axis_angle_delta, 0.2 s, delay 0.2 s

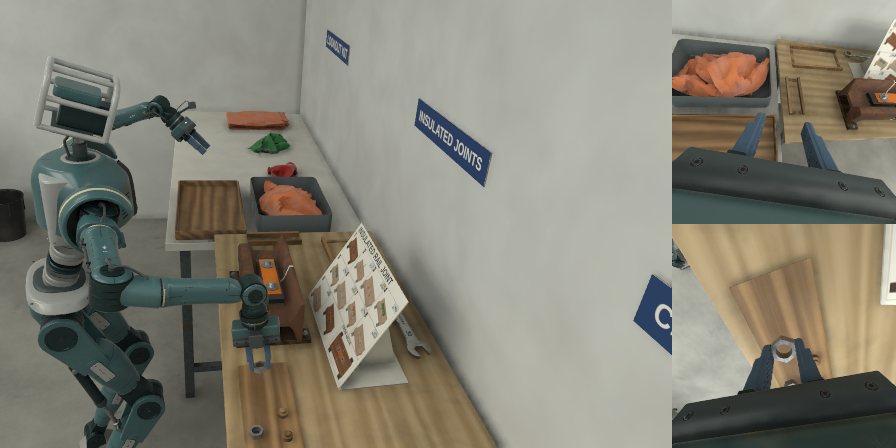R 368 -597 85, 9 -11 -99, 95 -29 12, 29. L 440 309 320, 67 -32 -66, -43 -90 1, 50. Base. Camera 17 -1610 1018, 41 80 -45, 91 -41 9

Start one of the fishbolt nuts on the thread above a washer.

right position: 3.8 6.5 4.9; rotation: -0.29 -0.11 0.95 29.3; gripper: 1.7
left position: 0.0 0.0 0.0
base: 0.0 0.0 0.0
